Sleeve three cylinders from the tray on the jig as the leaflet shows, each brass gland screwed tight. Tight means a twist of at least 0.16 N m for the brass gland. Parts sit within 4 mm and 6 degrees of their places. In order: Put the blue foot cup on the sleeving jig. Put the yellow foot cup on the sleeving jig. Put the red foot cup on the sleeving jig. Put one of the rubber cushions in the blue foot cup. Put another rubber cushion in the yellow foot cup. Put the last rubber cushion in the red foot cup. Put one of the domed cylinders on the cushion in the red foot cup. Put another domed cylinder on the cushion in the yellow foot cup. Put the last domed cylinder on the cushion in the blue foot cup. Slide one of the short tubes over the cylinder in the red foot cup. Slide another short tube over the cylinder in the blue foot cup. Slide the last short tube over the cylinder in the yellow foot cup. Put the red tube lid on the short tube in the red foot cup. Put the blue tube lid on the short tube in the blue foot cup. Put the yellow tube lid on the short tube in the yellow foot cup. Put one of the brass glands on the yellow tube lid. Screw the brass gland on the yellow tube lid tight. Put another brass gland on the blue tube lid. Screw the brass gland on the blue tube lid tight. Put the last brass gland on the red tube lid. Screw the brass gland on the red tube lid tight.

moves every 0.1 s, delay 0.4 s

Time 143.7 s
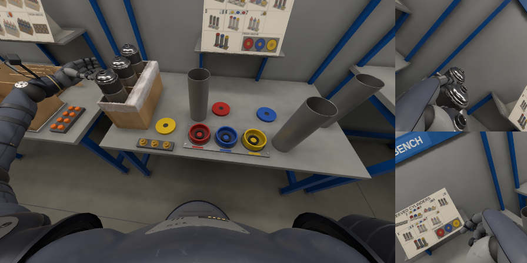C555 R590507347439550561571500571038t515510625i515583625m506544574r490540566l478539560e637541254 L392577388593511534534499406096t515527614i521380616m504379616r487379613l472384593e374579272 E500555

L510514503t500499501
L509511503t500497502i500504502m500502501
L505506502t500500501i501500500m501500500
Lm500499500
hold
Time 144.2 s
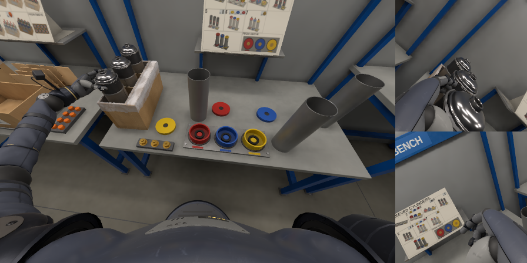C555 R590507347439550561571500571038t515510625i515583625m506544574r490540566l478539560e637541254 L396588390593511534534500406096t515526615i521381616m504381617r487380613l472384593e377585273 E500555

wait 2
Li500502501m500502501r500502502l498500500
Lt503500501i500508505m500511505r500511506l499509507
Lt503490506i501517506m500516504r500511506
Lt501484508i502517506m499515504r500512505
Lt498479507i501517504m499514503r500509503l499499499
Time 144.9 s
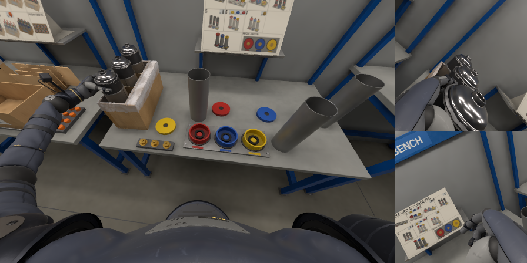C555 R590507347439550562571500571038t515510625i515583625m506544574r490540566l478539560e637541254 L398591390593511534534500406096t515525616i521381616m504380617r487380613l472384593e378586273 E500555

Lt496467506i500516503m499512503l499498499
Lt496454503i499517502m500512503l497496497
Lt494456500i500517502m500513502l497495497
Lt493458499i500518502m500514501l497495497
Lt492461498i500520502m501516500r500501501l498495496
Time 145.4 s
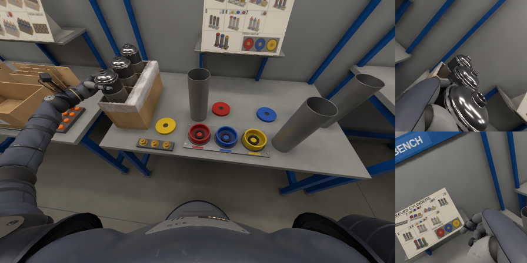C555 R590507347439550562571500571038t515510625i515583625m506544574r490540566l478539560e637541254 L398591390593511534534500406096t516512623i523399623m503399623r488396621l472394601e379586273 E500555

L500501502501500500500t491462498i500521502l501500500
hold
R500500501
Lt503481502i499514503m501503500r500501500l502503502
Lt505475502i499523504m501507501r500503501l502509506
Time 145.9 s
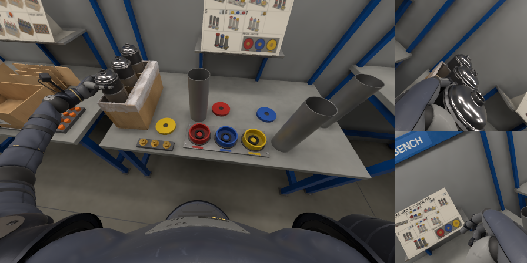C555 R590507347439550562571500571038t515510625i515583625m506544574r490540566l478539560e637541255 L398590390593511534534499406090t512503624i522398622m503398625r487396621l468388597e378586273 E500555

Lt505457498i499531503m501512501r500505501l502515508
Lt503450496i498535502m501515501r500506501l501507504
Li498534501r500504501l500502501
Lt499451495r500504501
L501500500t498451495
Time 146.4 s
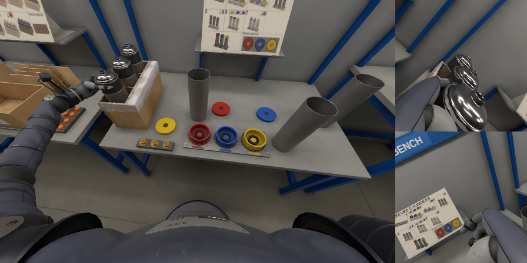C555 R590506347439550562571500571038t515510625i515583625m506544574r490540566l478539560e637541254 L398590390593511534535499406091t515505624i522399623m503399625r488397622l471394601e378586273 E500555

hold
Lt497453496i499532501r501503500l501502501
hold
hold
L501499500
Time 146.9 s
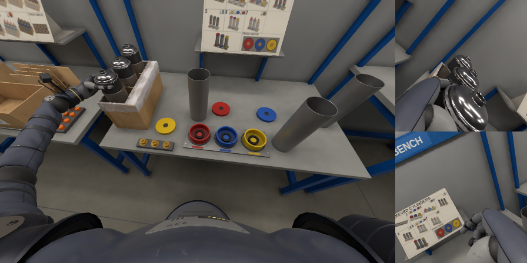C555 R590506347439550562571500571038t515510625i515583625m506544574r490540566l478539560e637541254 L398591390593511535535500406087t516503623i522400623m504401626r487399622l471394601e378587273 E500555

L501498500t497451495r500504501l501501501
L501495500
L501493500
L501491500
L500488500
L500484500t501452496i501532501r501504501l501500500
L500481499
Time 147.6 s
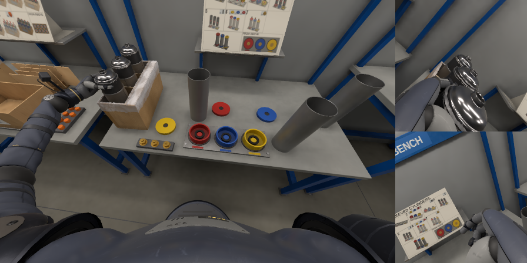C555 R590507347439550561571500571038t515510625i515583625m506544574r490540566l478539560e637540254 L398590390593511534534499406087t512503623i521400623m503400626r487398622l472394601e378586273 E500555

L500479498t507452496l500502502
L500473498
L500464498
L500456498t508452496m501515500l499502501e490479500
L500448498502500502500e490475501
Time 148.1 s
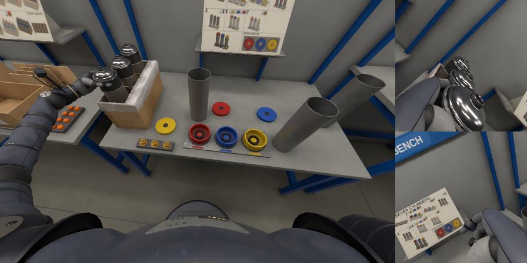C555 R590506347439550561571500571038t515510625i515583625m506544574r490540566l478539560e637540254 L398586390594510534534498406089t507503623i521399623m503399626r487397622l472391599e378584272 E500555

L501444498e492475504
L501442498501501501500t507452496l499500500e494474505
L500442498
L500441498
L500441498
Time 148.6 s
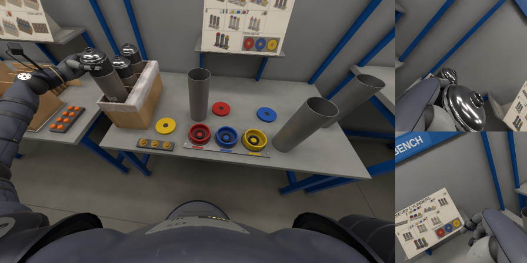C555 R590507347439550561571500571038t515510625i515583625m506544574r490540566l478539560e637540254 L398565390594510534534500406089t509503624i521398622m503398626r487396622l471393600e373576272 E500555

L500441498t508452496
L501441498501501501500
L502441497
L504441496501501501500t509452496m500515500r500507501e507471516
L510443494501502501500e507472514
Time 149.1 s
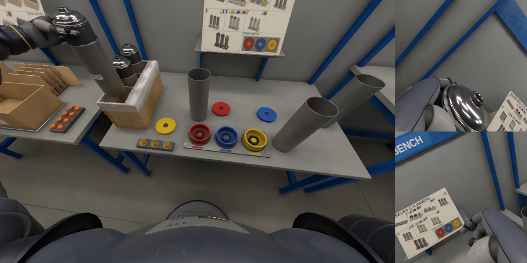C555 R590507347439550561571500571038t515510625i515583625m506544574r490540566l478539560e637540254 L398535390594510533533499406089t509503624i521398622m503398625r488396622l470392600e372563277 E500555

L518446491501502501500e508474511
L531461486501503501500e503486503
L543480481501504500500e496498494
L547500480501504500500
L545513480501503500500
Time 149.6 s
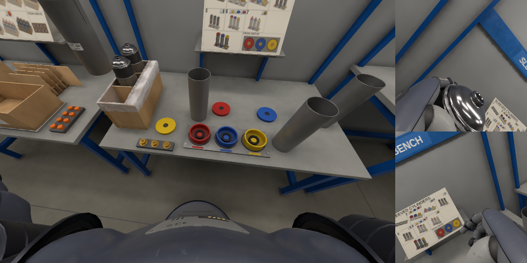C555 R590506347439550561571500571038t515510625i515583625m506544574r490540566l478539560e637540254 L401504389595511530530499405089t510503624i521398622m502398625r487396621l470392600e376546287 E500555

L543519481500504500500t508452495r500507502l502502502
L543519480501505500500
L544518479501505501500
L545517478501505501500l500504502
L545515477501506501500
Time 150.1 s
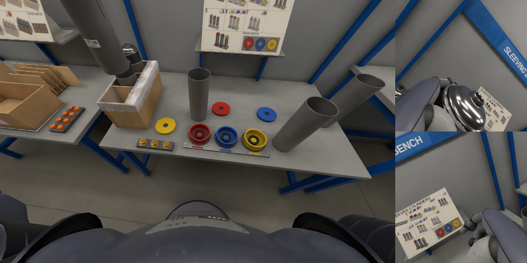C555 R590506347439550561571500571038t515510625i515583625m506544574r490540566l478539560e637540254 L426506380597510523523499403089t511502624i521398622m502398625r487396621l470392600e372550281 E500555

L545514477500507501500e499502498
L545514478500507500500t505453495i501535502l500500501e501500502
L545516480500506500500
L545518483501505501500
L545520485501504501500
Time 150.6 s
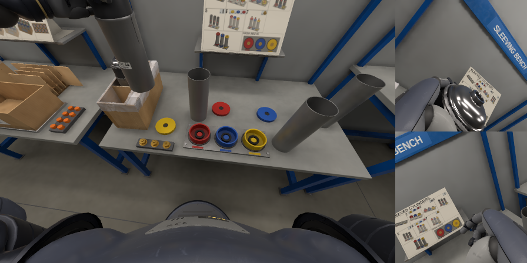C555 R590506347439550561571500571038t515510625i515583625m506544574r490540566l478539560e637540254 L448517369598511514514500401089t513502624i521397622m502398625r487396622l471394601e371554278 E500555

L545522487t509452496r501504501l500502501
L545523489500502500500
L545523491
L544526493r500504501l499500500
L541530494
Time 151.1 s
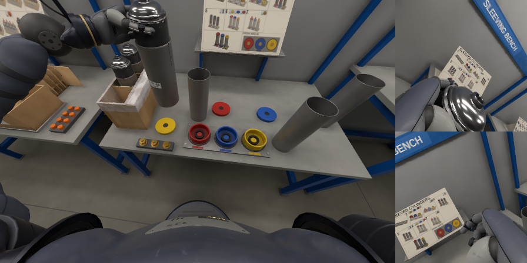C555 R590507347439550561571500571038t515510625i515583625m506544574r490540566l478539560e637540254 L476530359599511504504500400088t511503623i521400623m502400626r487398622l471393601e374557283 E500555

L537533495501500501500
L529537495
L521540495501501501500
L511540496e508525493
L503537498501502501500e501517490
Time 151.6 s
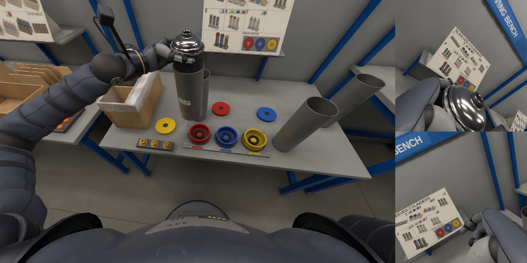C555 R590507347439550561571500571038t515510625i515583625m506544574r490540566l478539560e637540254 L499548356599510503503500400088t511503623i521400623m502400626r487397622l470393601e386572294 E500555

L500531498e499512491
L500524498500501501500e499508494
L500510498500501500500e499503497
Le499499500
hold
